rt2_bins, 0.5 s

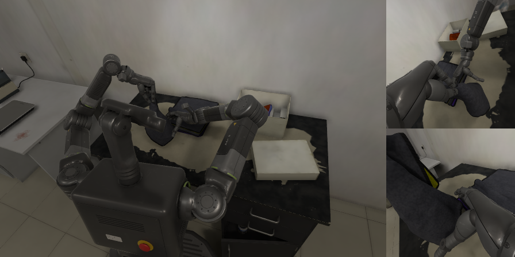R 535 81 101, -43 70 -58, 86 51 -2, 96, tips 15 -31 111, 21 122 114, 4 124 114, -13 125 110, -28 116 94. L 518 125 286, -11 -9 -99, -60 80 0, 0, tips 17 -37 126, 18 -53 126, 7 -45 63, -10 -43 56, -22 -42 51. Base. Camera -209 -303 870, 68 23 -70, 22 -97 -10

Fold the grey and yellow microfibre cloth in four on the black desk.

0 127 129 128 128 128 128 0 128 134 132 128 113 134 128 113 134 128 114 135 128 117 135 128 128 128 128 128 128 255 128 128 128 128 128 128 128 128 128 128 128 128 128 128 128 128 128 128
